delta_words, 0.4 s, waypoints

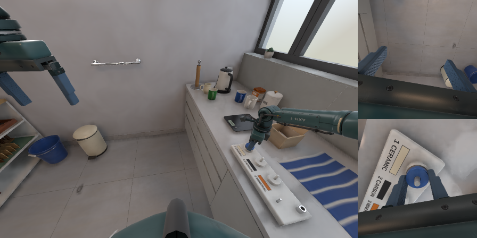R 379 500 410, 0 100 0, 57 0 82, 40. L -321 143 260, 0 100 0, -100 0 -1, 110. Base. Camera 563, 0 62 79, 100 0 0

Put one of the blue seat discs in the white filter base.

R down 5 close 9 L right 0 B500500500
